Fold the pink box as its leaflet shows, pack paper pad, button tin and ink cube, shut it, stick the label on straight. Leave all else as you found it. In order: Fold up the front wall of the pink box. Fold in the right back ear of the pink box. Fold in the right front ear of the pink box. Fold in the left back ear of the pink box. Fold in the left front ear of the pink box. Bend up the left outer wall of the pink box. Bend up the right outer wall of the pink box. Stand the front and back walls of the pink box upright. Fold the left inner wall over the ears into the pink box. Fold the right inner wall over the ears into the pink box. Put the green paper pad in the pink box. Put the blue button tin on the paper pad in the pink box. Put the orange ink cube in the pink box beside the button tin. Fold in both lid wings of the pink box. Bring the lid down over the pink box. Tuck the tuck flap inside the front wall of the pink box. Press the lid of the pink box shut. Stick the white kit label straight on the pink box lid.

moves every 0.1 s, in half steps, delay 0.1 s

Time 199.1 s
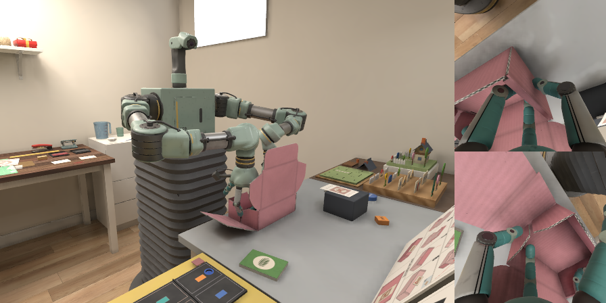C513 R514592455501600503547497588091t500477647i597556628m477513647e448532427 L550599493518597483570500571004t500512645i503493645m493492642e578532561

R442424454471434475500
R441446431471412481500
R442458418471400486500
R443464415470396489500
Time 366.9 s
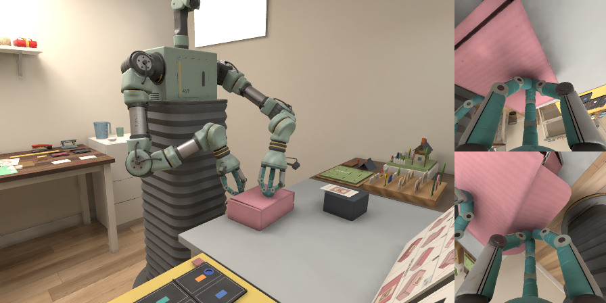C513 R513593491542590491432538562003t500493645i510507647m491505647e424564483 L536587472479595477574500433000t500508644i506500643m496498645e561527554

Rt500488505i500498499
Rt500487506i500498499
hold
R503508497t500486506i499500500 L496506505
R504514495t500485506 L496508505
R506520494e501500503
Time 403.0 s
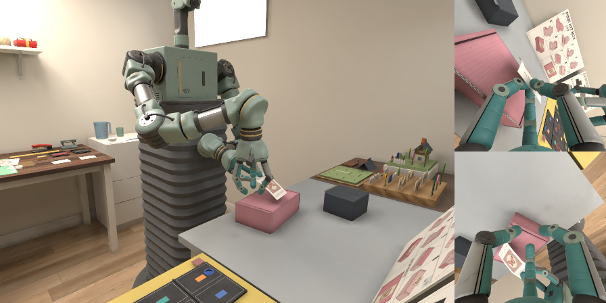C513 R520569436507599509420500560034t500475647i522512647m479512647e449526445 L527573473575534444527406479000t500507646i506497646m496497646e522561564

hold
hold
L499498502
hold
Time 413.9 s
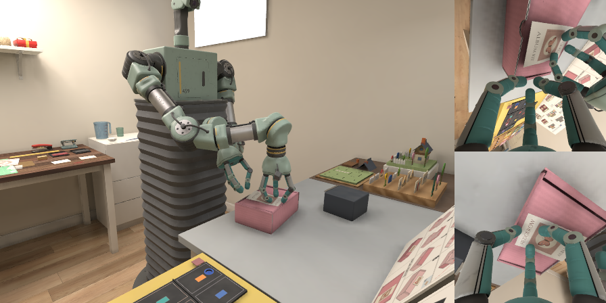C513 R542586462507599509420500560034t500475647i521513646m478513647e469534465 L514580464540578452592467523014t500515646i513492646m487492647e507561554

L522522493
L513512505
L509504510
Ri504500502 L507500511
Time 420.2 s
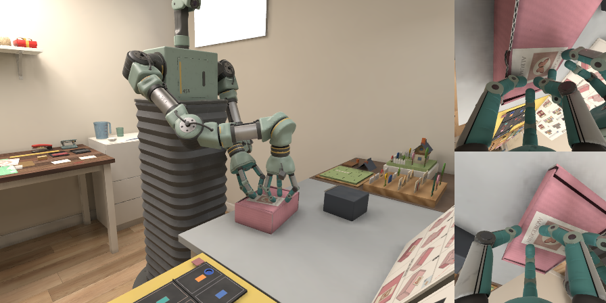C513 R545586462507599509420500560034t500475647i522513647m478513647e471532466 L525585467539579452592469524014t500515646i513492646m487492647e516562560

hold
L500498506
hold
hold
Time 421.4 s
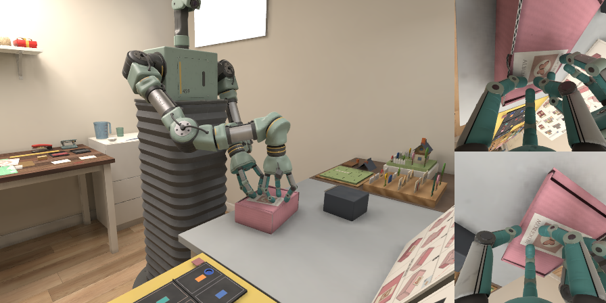C513 R544586462512599505420507560034t500475647i521512646m478513647e467535465 L525586468539579452592469524013t500515646i512493646m487492647e516562561

hold
R496498499i502500500 L500498506i502499501
L500498506
Li503499502
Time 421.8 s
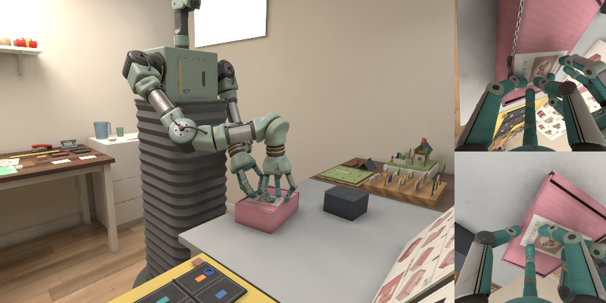C513 R544586461512599504420507560034t500475647i521512646m478513647e467535465 L525586469539579452592469524013t500515646i511493646m487492647e516562562

Ri502501501
L499498504
Ri502501501 Li503499501
Li504499501
hold
Ri503501501
R501492503 L498494499
R505486504 L499490496i504499501
R513484505 L501488492i504499501
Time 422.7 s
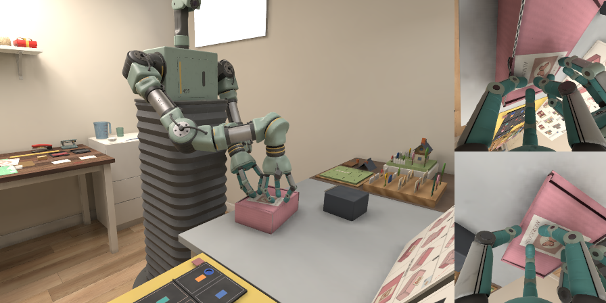C513 R544586461512599505420507560035t500475647i522512647m478513647e467535465 L525585469539579452592469524014t500515646i513493647m487492647e516562562

R518488504i499500500 L502490488i503499501
R520492503 L502494488i499500500
R520496503 L502498488
R516500503 L501502492i498501499
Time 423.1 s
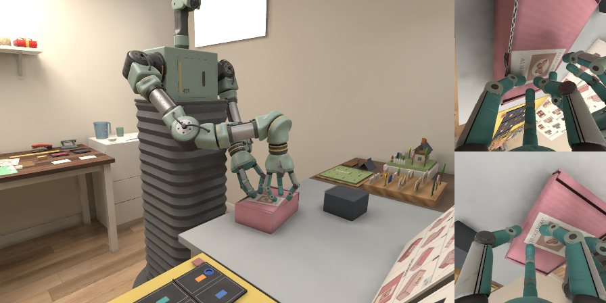C513 R547585462512599505420507560035t500475647i523513647m478513647e469533465 L525585468539579452592469524016t500515646i516492648m487492647e516562560

R511504504 L499504496
R504508501 L500506500
R500510500 L499508502i499500500
R498508499
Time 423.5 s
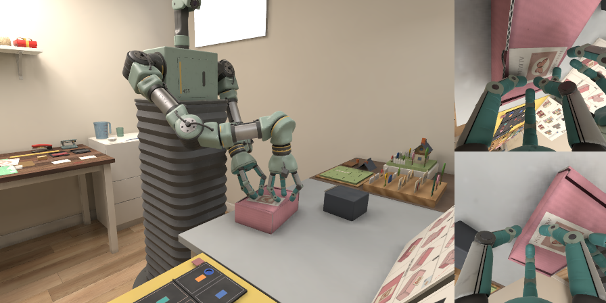C513 R549586462512599505420507560035t500475647i522513647m478513647e472532467 L525586466539579452592469524014t500515646i513493647m487492647e517561560

L499504504
R496504501 L501502504
R496504499 L501500504i502498501
R494504498 L502500507
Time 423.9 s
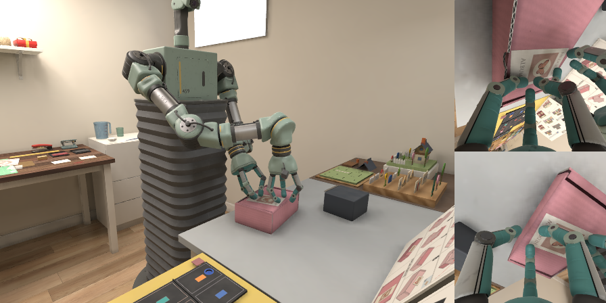C513 R549586461512599504420507560034t500475647i521513646m478513647e472532467 L525586467539579452592469524012t500515646i511494646m487492647e517561560

hold
R494502498 L502498507i505498502
R494502498i503500502 L502498507
R492502497i504500502 L502498507i506498502
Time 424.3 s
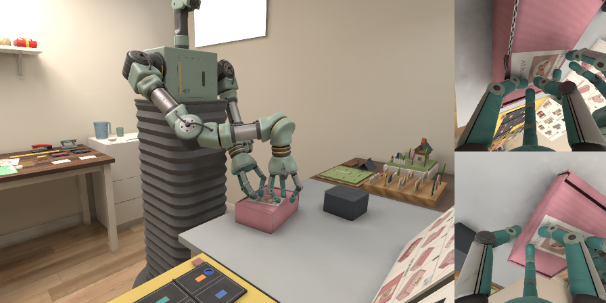C513 R548586461512599504420507560033t500475647i519513645m478513647e471532466 L525586467539579452592469524012t500515646i510493646m487492647e517562561

Ri505500502 L500500506i506498502
R494502498 Li507498502
Ri507500503
Ri508501503
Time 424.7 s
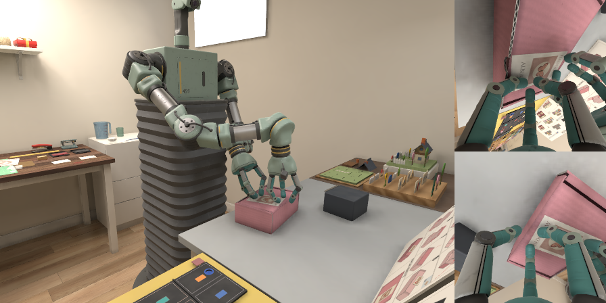C513 R548586461512599505420507560032t500475647i518512645m478513647e471532466 L526586468539579452592469524013t500515646i511493645m487492647e517562561

Ri508501503 Li508498503
Ri509501503
hold
Ri510502503 Li509497504
R496506499 L499504502
R494510498i511502503 L499506502
L501508504i510497504
R493512495i512502504 L501510504
R492512493i512503504 L502508505i511496504
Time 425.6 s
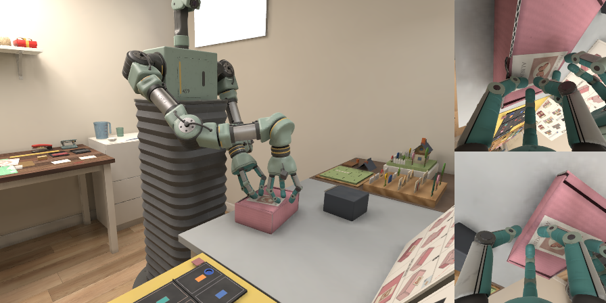C513 R548586461513599504420508560032t500475647i519511645m478513647e471532466 L526586468539579452592469524012t500515646i510494646m487492647e517562561

R490510492i513503504 L504508508i512496504
R490510492 Li513495504
R488510492i515504505 L503506510i514495505
R490510492i516504505 L503506510i516495505
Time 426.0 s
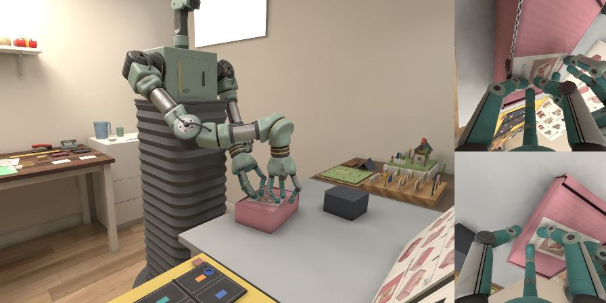C513 R548586460513599504420508560032t500475647i518511645m478513647e471532466 L526587469538579452592470524011t500515646i509493645m487492647e518562562

R490510492i517505505 L503506510
Ri518506506 Li517495505
Li518495505
R492510497i519507506 Li519495505
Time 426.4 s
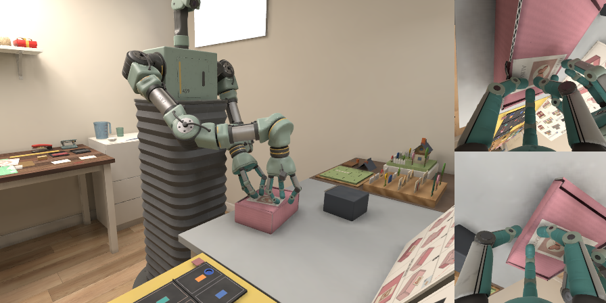C513 R547586459513599504420508560032t500475647i519511645m478513647e470533465 L526586469538579452592470524012t500515646i509493645m487492647e518562563

hold
Ri519507505 L501508504i519494505
Ri518508505
Ri518508505 Li519494506
Li520494506
Ri517508505 Li520493506
Li520493506
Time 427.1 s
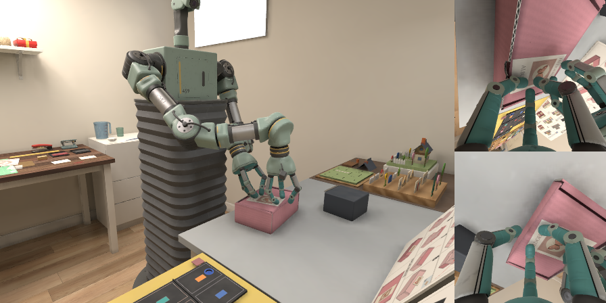C513 R547586459513599504420508560034t500475647i522511646m478513647e470532465 L526586469538579452592470524013t500515646i511494646m487492647e518562563

Ri516509505 Li521493506
Li521492506
hold
L501504504
Ri515509505 L501496504i521491506
L501486504i522491506
Ri515509505 L499480504
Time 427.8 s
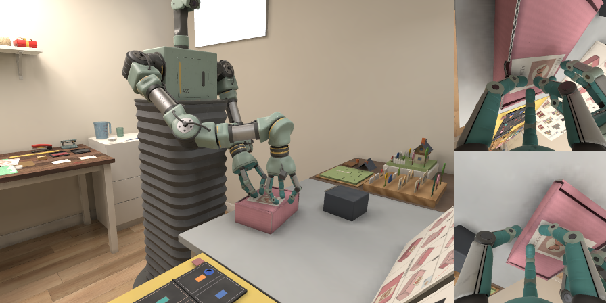C513 R547586459512599504420508560035t500475647i523512647m478513647e470532465 L526586470539579452592469524015t500515646i514493647m487492647e518562563

L494476506i517492505
L489476509i512494503
L487478508i506496502
Ri514509504 Li501499500
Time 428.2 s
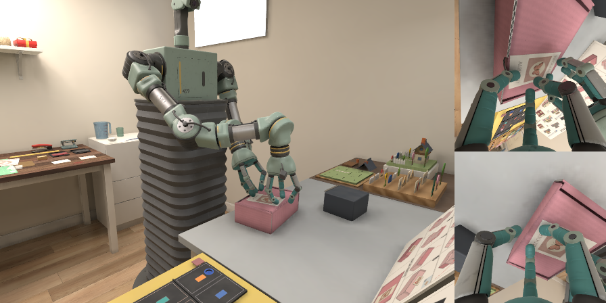C513 R547586459512599504420508559035t500475647i523513647m478513647e470532465 L526582471538579452592469523025t500515646i528487651m487492647e516562562

Li490504498
Li485506496
Li486505496
Ri513509504
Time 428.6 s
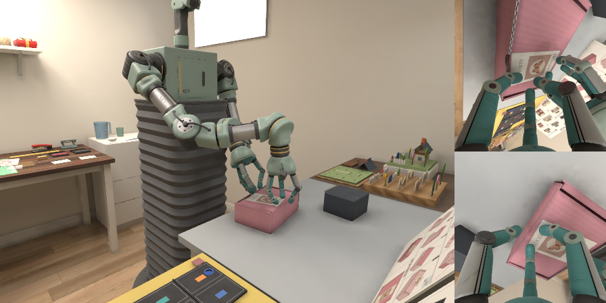C513 R547586459512599504420508559035t500475647i523513647m478513647e470532465 L525581471539579452592469524019t500515646i519490649m487492647e515563562

Li496502498
hold
hold
L498498499
Ri512508505
L498498499
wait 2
R492506506500500506500 L489492526500512487500
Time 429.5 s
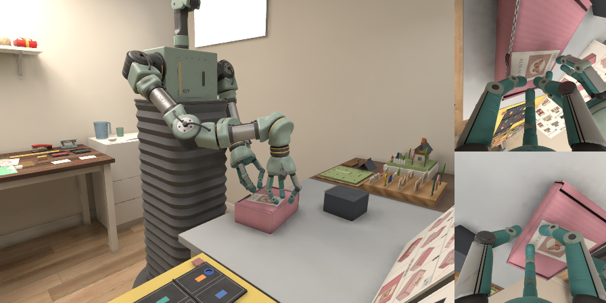C513 R547586459512599504420508559035t500475647i522513647m478513647e470532465 L525581471539579452592469524014t500515646i513492647m487492647e515563562

R491498507498500512500i512508504 L480486550502522475500
R487490512497498516500 L477482579504530463500
R480484516497500516500 L482480593506532460500e539508581
R471482524498500512500 L501480606509528456500
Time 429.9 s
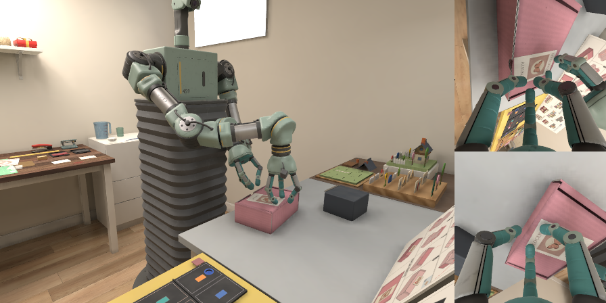C513 R546585459508600503419505559038t500475647i526515649m478513647e472531466 L523579476542575449590460515014t500515646i513492647m487492647e516564568

R464482525497500508500i498500499 L519480615513522456500
R459488528i491494497 L536482621516516455500
R457496525i490493496 L546484624516512455500
R464506524i492495497e477526500 L550484623516510455500
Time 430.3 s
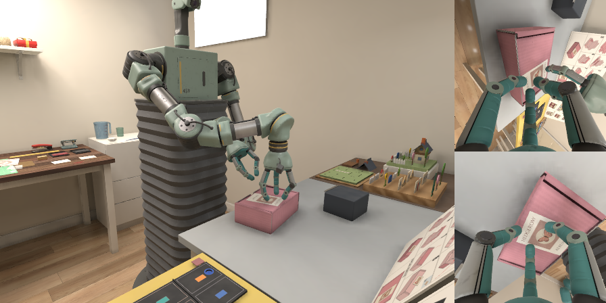C513 R542583463502600501419501559041t500475647i529518650m478513647e470532465 L525576493552567447580439501014t500515646i513492647m487492647e523565582

R471514517e481524506 L552484624516510455500
R480520514 L552482624516510455500
R489522507 L550484619515510457500
R494516504 L536486586511506468500
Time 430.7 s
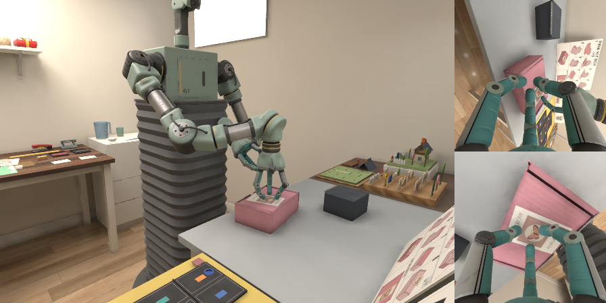C513 R537585466502600501419501559035t500475647i522513647m478513647e466536465 L534574513564557448562422491014t500515646i513492647m487492647e532561599

L518492551507504481500
hold
R496504501
Ri500499500
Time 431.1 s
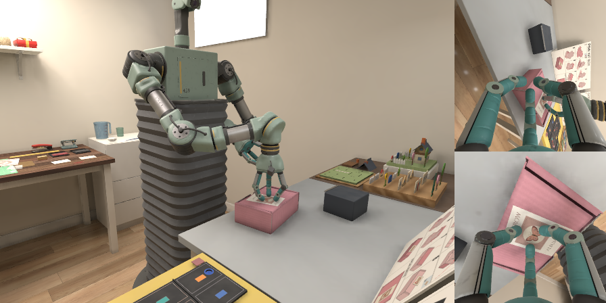C513 R537587466502600501419501559034t500475647i522513647m478513647e465537466 L539572524570550449550415485014t500515646i513492647m487492647e538557609

hold
R496500501
R496484501 L498498499
R494462500
R482442490502500501500
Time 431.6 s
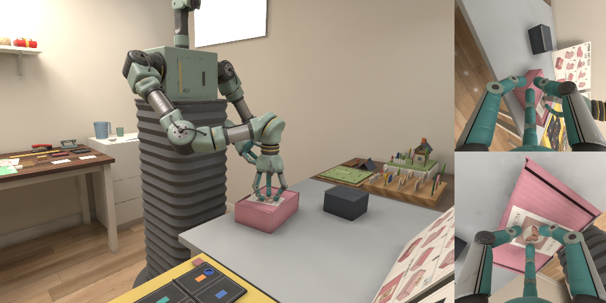C513 R536587466502600501419501559034t500475647i522512646m478513647e465537466 L539572524570550449550415485014t500515646i513492647m487492647e538557609

R464430475503500499500
R437434455504500499500
R417442440505500498500
R405448427505500498500
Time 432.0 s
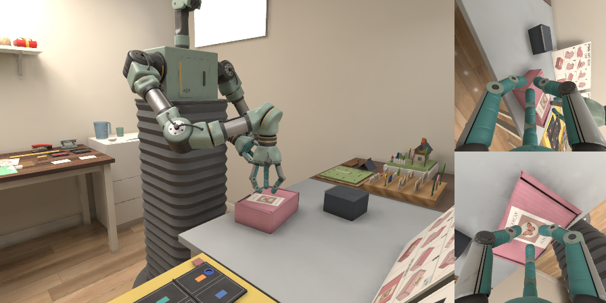C513 R533578463502600502419501559034t500475647i522512647m478513647e462534459 L539572524570550449550415485014t500515646i513492647m487492647e538557609

R398452422506500496500e404484429
R396454422508500496500e402482434 Le507498492
R395454423508500496500e400480440
R395454423508498496500e401474444
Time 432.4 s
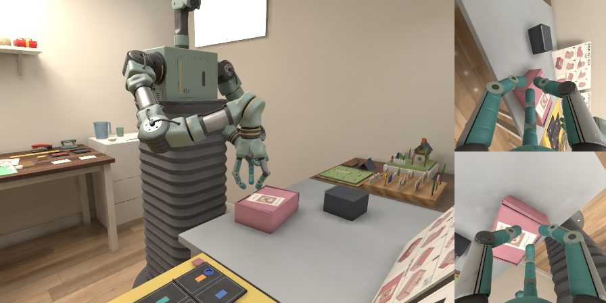C513 R518570452505600505419501559034t500475647i522512647m478513647e447531448 L539572523570550449550415485014t500515646i513492647m487492647e538557609

R402456428e406472453
R427466447
R457480470503500499500
hold
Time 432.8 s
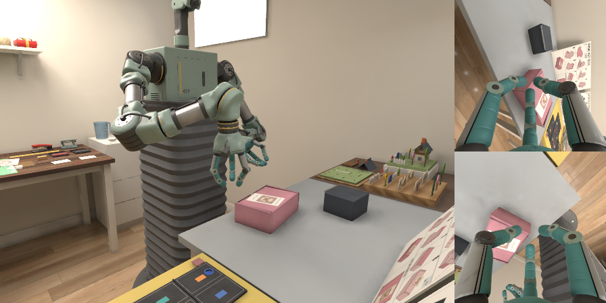C513 R503564440507599508419500559034t500475647i522512647m478513647e432527440 L539572523570550449550415485014t500515646i513492647m487492647e539557608

hold
hold
hold
hold
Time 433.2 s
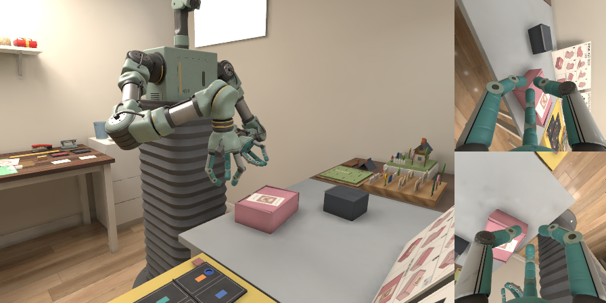C513 R501563439507599509419500559034t500475647i522512647m478513647e430526439 L539572523570550449550415485014t500515646i513492647m487492647e539557608

hold
hold
hold
hold
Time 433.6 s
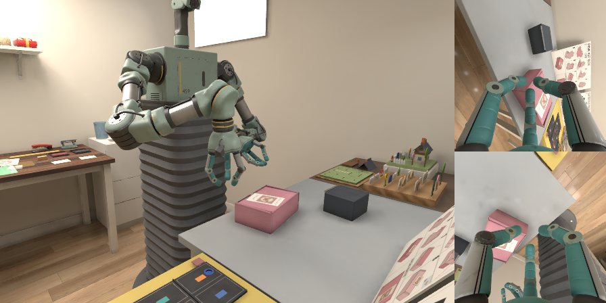C513 R500563439507599509419500559034t500475647i522512647m478513647e430526439 L539572523570550449550415485014t500515646i513492647m487492647e539557608

hold
hold
hold
hold
